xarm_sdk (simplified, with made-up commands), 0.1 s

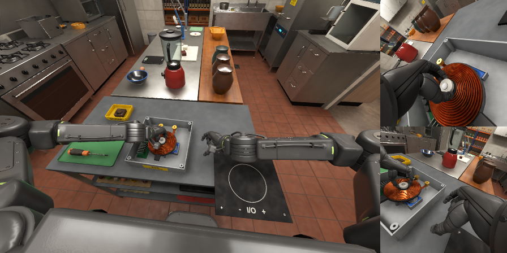R 403 -24 153, -6 43 -90, 99 16 1, 40, tips 12 3 105, 13 75 105, 5 36 62, -8 34 56, -17 33 50. L 458 185 82, 0 0 -100, -94 34 0, 28, tips 13 -18 104, 20 -58 105, 5 -60 105, -8 -36 47, -18 -35 43. Base. Head 6 51. Camera 129 8 628, 62 6 -78, 10 -99 0
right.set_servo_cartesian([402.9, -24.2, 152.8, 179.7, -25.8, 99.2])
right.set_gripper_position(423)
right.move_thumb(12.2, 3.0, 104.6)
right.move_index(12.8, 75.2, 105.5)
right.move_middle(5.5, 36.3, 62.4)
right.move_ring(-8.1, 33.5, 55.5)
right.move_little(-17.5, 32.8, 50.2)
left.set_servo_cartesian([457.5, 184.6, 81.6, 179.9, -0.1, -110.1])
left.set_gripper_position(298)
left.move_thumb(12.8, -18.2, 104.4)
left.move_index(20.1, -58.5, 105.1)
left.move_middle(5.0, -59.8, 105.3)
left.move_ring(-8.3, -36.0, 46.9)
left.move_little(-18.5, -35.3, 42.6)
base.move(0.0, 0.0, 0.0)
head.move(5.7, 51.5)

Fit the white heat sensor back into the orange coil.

right.set_servo_cartesian([403.2, -24.4, 152.8, 179.7, -25.7, 99.2])
right.set_gripper_position(420)
right.move_thumb(12.4, 3.6, 104.2)
right.move_index(12.8, 75.4, 105.5)
right.move_middle(5.5, 36.3, 61.9)
right.move_ring(-8.5, 33.6, 55.3)
right.move_little(-17.2, 32.8, 50.3)
left.set_servo_cartesian([457.6, 184.9, 74.9, 179.9, -0.2, -110.1])
left.set_gripper_position(144)
left.move_thumb(13.8, -36.5, 99.5)
left.move_index(19.1, -51.2, 103.2)
left.move_middle(4.8, -49.5, 101.6)
left.move_ring(-8.4, -36.1, 46.7)
left.move_little(-18.2, -35.3, 42.6)
